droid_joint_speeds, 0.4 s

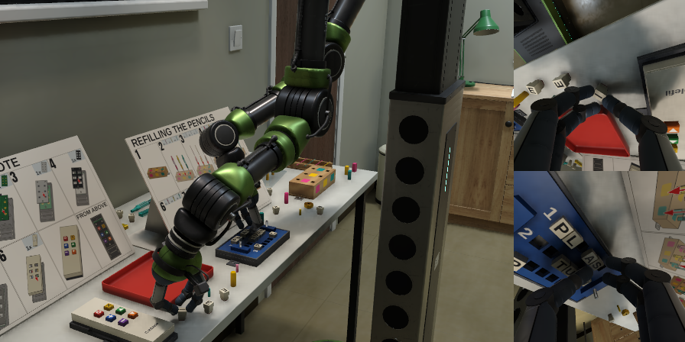R joints -67 29 41 29 -85 94, 236 213 41, 6 -36 -93, 88 -42 22, 13, tips 0 -17 144, 12 17 146, -12 10 146. L joints 86 -2 82 29 -59 153, 181 577 30, 19 -28 -94, 46 87 -17, 5, tips 0 12 145, 12 -15 147, -12 -5 145. Torso joints 762. Base. Camera -381 1338 604, 44 -84 -31, -88 -47 1

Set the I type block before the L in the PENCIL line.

[0.06, -0.31, 0.75, -0.03, -0.51, -0.03, 0.85, 0.000, 0.009, 0.001, 0.000, 0.000, 0.000, 0.000, 0.012, 0.000, 0.00, -0.02, 0.08, -0.02, -0.05, 0.04, 1.00, 0.000, 0.000, 0.000, 0.000, 0.000, 0.000, 0.000, 0.000, 0.000, 0.000, 0.000, 0.000, 0.000]
